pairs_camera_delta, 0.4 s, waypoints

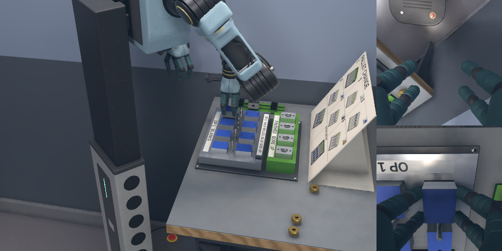R 150 -61 1712, 3 84 55, 23 -54 81, 33, tips 18 -24 130, 19 25 131, -19 25 131, -19 -25 130. L -35 -195 1794, 3 84 55, -58 -43 69, 52, tips 19 34 131, 19 -34 131, -19 -34 131, -19 34 131. Base. Camera 922, -3 -84 -55

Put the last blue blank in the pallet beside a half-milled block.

R: position x=+1 y=+9 z=+4 rotation rx=-0.1 ry=-0.2 rz=-0.7 grip=-15 thumb thumb_x=+0 thumb_y=+20 thumb_z=-7 index index_x=+0 index_y=-32 index_z=-14 middle middle_x=+0 middle_y=-30 middle_z=-13 ring ring_x=+0 ring_y=+29 ring_z=-12 | L: position x=+0 y=+0 z=+0 grip=-1 index index_x=+0 index_y=+0 index_z=+0 middle middle_x=+0 middle_y=+0 middle_z=+0 ring ring_x=+0 ring_y=+0 ring_z=+0 | base forward=+0 left=+0 turn_left=+0.0
